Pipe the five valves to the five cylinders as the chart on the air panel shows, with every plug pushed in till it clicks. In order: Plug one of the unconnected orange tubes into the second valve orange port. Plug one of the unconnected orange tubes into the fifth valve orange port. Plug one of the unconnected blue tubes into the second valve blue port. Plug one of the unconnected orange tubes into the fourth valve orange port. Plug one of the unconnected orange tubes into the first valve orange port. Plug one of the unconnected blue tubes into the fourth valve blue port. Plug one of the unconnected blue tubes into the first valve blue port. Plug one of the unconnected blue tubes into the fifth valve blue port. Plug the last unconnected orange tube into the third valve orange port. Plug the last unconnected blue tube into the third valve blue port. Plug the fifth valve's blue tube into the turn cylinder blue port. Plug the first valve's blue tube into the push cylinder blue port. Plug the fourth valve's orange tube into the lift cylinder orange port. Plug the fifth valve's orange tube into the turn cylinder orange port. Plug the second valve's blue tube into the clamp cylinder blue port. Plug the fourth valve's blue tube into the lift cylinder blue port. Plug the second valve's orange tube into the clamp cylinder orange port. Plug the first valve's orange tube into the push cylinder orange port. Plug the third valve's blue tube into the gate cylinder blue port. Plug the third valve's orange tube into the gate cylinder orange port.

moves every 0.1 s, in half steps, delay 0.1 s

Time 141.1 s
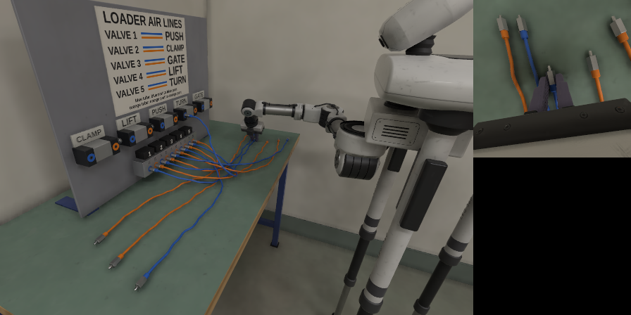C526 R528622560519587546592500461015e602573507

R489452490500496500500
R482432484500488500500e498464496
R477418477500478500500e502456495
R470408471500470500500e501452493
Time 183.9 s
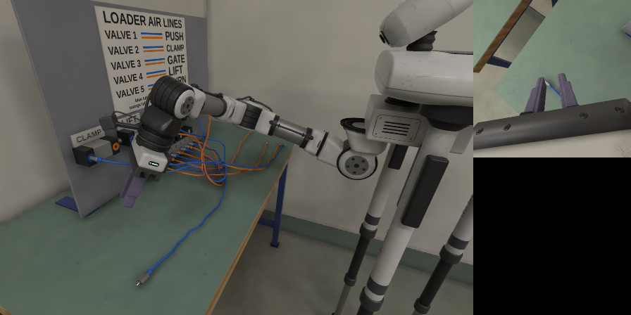C526 R447579352457586474448500586023e508559444

R517584479500462500500e495562518
R516582482500462500500e498560516
R513576486499462498500e499556513
R512568488499462498500e500550511
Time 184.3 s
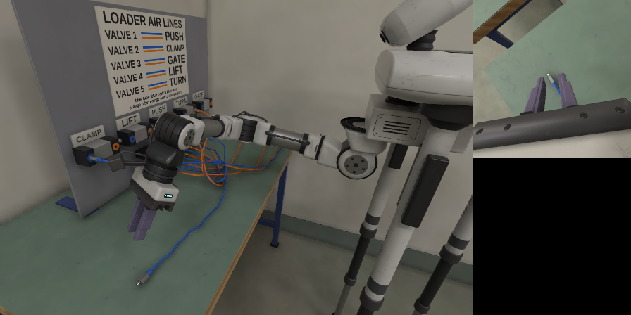C526 R450597348466587464427499568023e508572447

R509550492498468501500
R508538494500474500500
R503520497500486500500
hold
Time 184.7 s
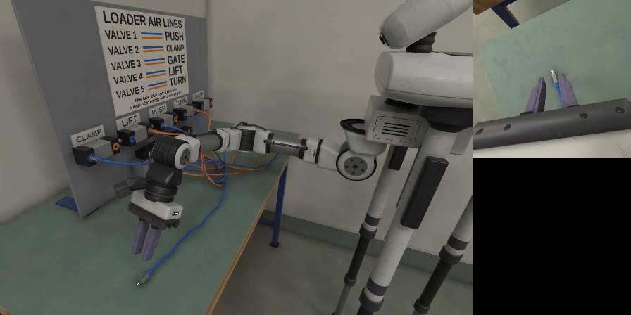C526 R452606346475587457414500550023e508578448

hold
hold
hold
R498514501500498500500
R498530501
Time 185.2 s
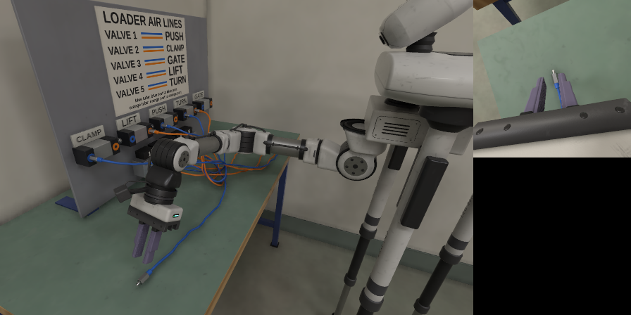C526 R452607346475586457413500550023e508579448

R497544499500498500500
R497548499500498500500
R500546500500496500500
R500540500e504520505
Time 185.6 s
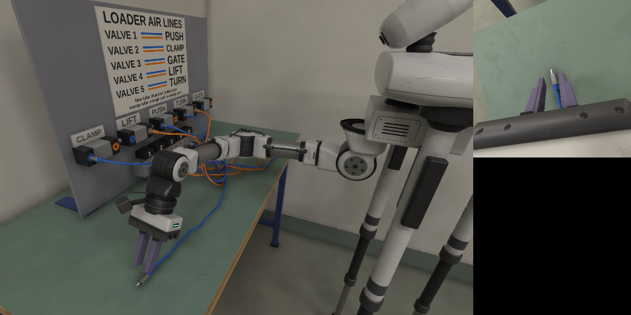C526 R451616346476587456412500548023e508585449

R500530500500498500500e503512503
R500524500e500506500
R500514500500498500500
hold
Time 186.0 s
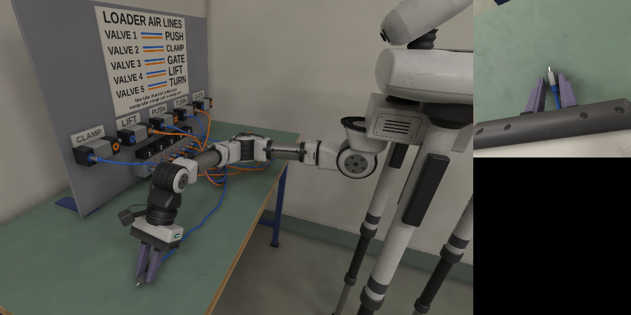C526 R451621346476586456412500547023e508587449

hold
R500506500501500497478
hold
hold
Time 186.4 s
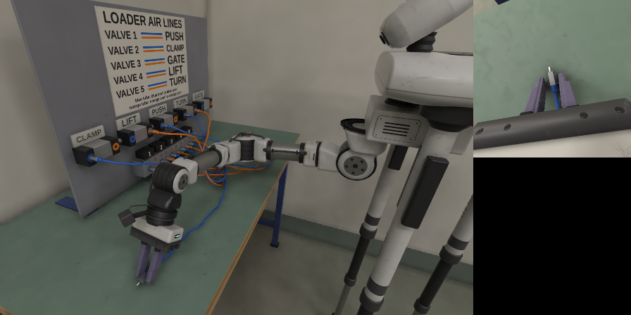C526 R451621346477587456411500546021e508587449

R500506500500500500500
hold
hold
R502502499
R501488502
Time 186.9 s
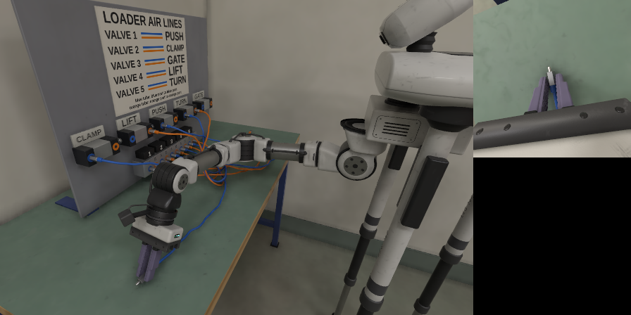C526 R451621346476586456412499547015e508587449

R501466506499502498500
R497440512500510500500
R493428518500520500500
R489416524500530500500
